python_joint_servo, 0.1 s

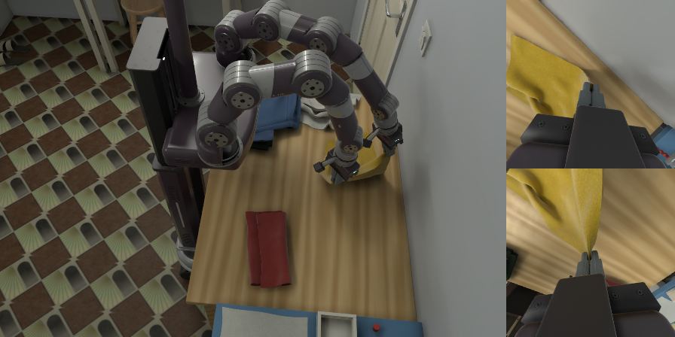R joints -5 27 37 94 7 23 -43, 420 -148 965, -2 5 -100, 67 -74 -5, 6. L joints -24 56 20 59 -13 30 66, 595 -17 961, 29 0 -96, 50 -85 16, 6. Torso joints 825. Base. Camera 239 -931 2140, -6 56 -83, 100 10 -1
right.servo_j([-0.087, 0.469, 0.654, 1.634, 0.123, 0.403, -0.756])
right.gripper.move(0.006)
left.servo_j([-0.413, 0.976, 0.348, 1.031, -0.233, 0.522, 1.155])
left.gripper.move(0.006)
torso.move(0.825)
base.move(0.000, 0.000, 0.000)

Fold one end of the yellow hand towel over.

right.servo_j([-0.082, 0.406, 0.621, 1.658, 0.014, 0.440, -0.755])
right.gripper.move(0.007)
left.servo_j([-0.404, 0.862, 0.382, 1.109, -0.253, 0.505, 1.300])
left.gripper.move(0.007)
